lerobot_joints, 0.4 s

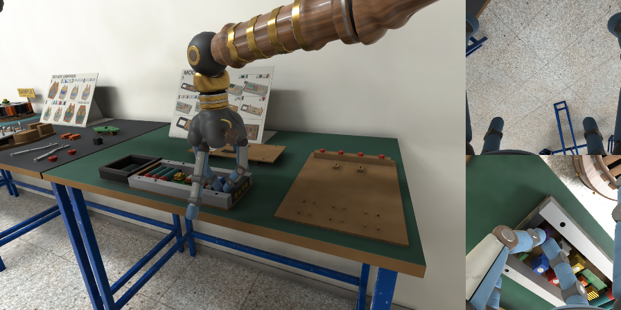R joints 62 64 -122 124 51 -83 -15, 449 -205 27, -1 -4 -100, 4 100 -4, 0, tips 0 -9 178, 124 0 174, 0 10 179, -116 0 177. L joints 30 76 89 92 -76 -91 -32, 249 868 216, 0 0 -100, 0 -100 0, 195, tips 0 110 179, 110 0 179, 0 -110 179, -110 0 179. Torso joints 459. Base. Camera -25 -467 306, 84 41 -35, 42 -91 -6
{"right_j1.pos": 62.1, "right_j2.pos": 64.4, "right_j3.pos": -121.6, "right_j4.pos": 124.1, "right_j5.pos": 50.6, "right_j6.pos": -83.4, "right_j7.pos": -15.2, "right_grip.pos": 0, "right_thumb_x.pos": 0.0, "right_thumb_y.pos": -9.0, "right_thumb_z.pos": 177.8, "right_index_x.pos": 123.9, "right_index_y.pos": 0.0, "right_index_z.pos": 174.2, "right_middle_x.pos": 0.2, "right_middle_y.pos": 9.8, "right_middle_z.pos": 178.5, "right_ring_x.pos": -116.0, "right_ring_y.pos": 0.2, "right_ring_z.pos": 177.1, "left_j1.pos": 30.4, "left_j2.pos": 75.7, "left_j3.pos": 89.1, "left_j4.pos": 92.2, "left_j5.pos": -75.7, "left_j6.pos": -91.4, "left_j7.pos": -32.3, "left_grip.pos": 100, "left_thumb_x.pos": 0.0, "left_thumb_y.pos": 109.8, "left_thumb_z.pos": 178.8, "left_index_x.pos": 109.8, "left_index_y.pos": 0.0, "left_index_z.pos": 178.8, "left_middle_x.pos": 0.0, "left_middle_y.pos": -109.8, "left_middle_z.pos": 178.8, "left_ring_x.pos": -109.9, "left_ring_y.pos": 0.0, "left_ring_z.pos": 178.8, "t1.pos": 458.7, "forward.pos": 0.0, "left.pos": 0.0, "turn_left.pos": 0.0}

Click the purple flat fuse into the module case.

{"right_j1.pos": 62.1, "right_j2.pos": 64.5, "right_j3.pos": -121.4, "right_j4.pos": 124.5, "right_j5.pos": 50.8, "right_j6.pos": -83.6, "right_j7.pos": -15.1, "right_grip.pos": 2, "right_thumb_x.pos": 0.0, "right_thumb_y.pos": -11.4, "right_thumb_z.pos": 177.5, "right_index_x.pos": 124.9, "right_index_y.pos": 0.0, "right_index_z.pos": 174.2, "right_middle_x.pos": 0.2, "right_middle_y.pos": 12.2, "right_middle_z.pos": 178.4, "right_ring_x.pos": -115.9, "right_ring_y.pos": 0.2, "right_ring_z.pos": 177.1, "left_j1.pos": 30.4, "left_j2.pos": 75.7, "left_j3.pos": 89.1, "left_j4.pos": 92.3, "left_j5.pos": -75.7, "left_j6.pos": -91.4, "left_j7.pos": -32.4, "left_grip.pos": 100, "left_thumb_x.pos": 0.0, "left_thumb_y.pos": 109.8, "left_thumb_z.pos": 178.8, "left_index_x.pos": 109.8, "left_index_y.pos": 0.0, "left_index_z.pos": 178.8, "left_middle_x.pos": 0.0, "left_middle_y.pos": -109.8, "left_middle_z.pos": 178.8, "left_ring_x.pos": -109.9, "left_ring_y.pos": 0.0, "left_ring_z.pos": 178.8, "t1.pos": 458.4, "forward.pos": 0.0, "left.pos": 0.0, "turn_left.pos": 0.0}
